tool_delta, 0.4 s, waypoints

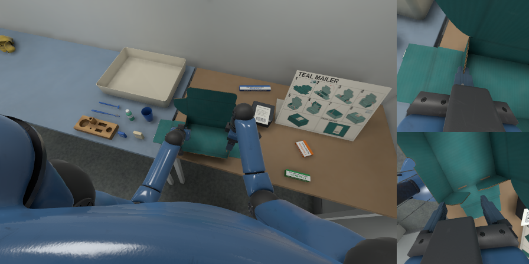R 160 754 379, -2 100 1, 38 0 92, 82. L -74 826 476, 12 76 64, 98 0 -18, 2. Base. Camera 1671, 0 87 49, 100 0 0

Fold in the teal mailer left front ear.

R502505503500498477500 L494500505500498500498 B500500500
